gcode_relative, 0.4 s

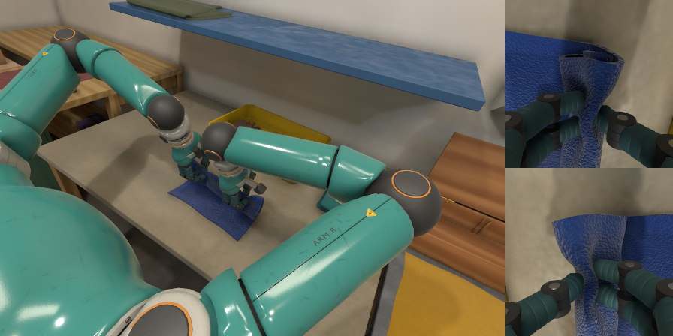R 464 -75 867, 41 -1 -91, -91 1 -41, 5, tips 0 -11 144, 12 11 145, -12 11 145. L 466 70 870, 40 -1 -92, 92 -1 40, 4, tips 0 11 144, 12 -10 145, -12 -11 145. Base. Camera 55 -318 1342, 68 38 -62, 55 -83 10

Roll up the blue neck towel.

T1 G91 G1 X7.6 Y-1.0 Z-17.3 A0.0 B0.0 C0.0 S0.0
T2 G91 G1 X7.3 Y-0.2 Z-17.1 A0.0 B0.0 C0.0 S0.0
